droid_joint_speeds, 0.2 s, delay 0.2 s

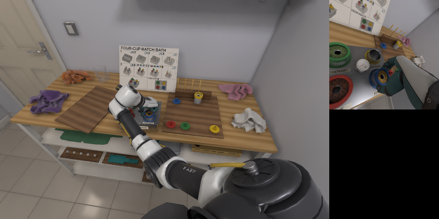R joints 36 -2 67 -39 -96 76, 553 -323 112, 0 -1 -100, 13 -99 1, 47, tips 15 16 124, 24 78 125, 6 78 125, -10 43 56, -22 42 51. Torso joints 450. Base. Head -37 45. Camera 57 -52 695, 57 -43 -70, -60 -80 0

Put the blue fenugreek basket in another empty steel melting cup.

[0.00, 0.00, 0.00, 0.00, 0.00, 0.00, 0.40, -0.003, -0.033, 0.000, 0.000, 0.037, 0.000, 0.000, 0.037, 0.000, 0.000, 0.000, 0.000, 0.000, 0.000, 0.000, 0.000, 0.000, 0.000, 0.00, 0.00, 0.00]
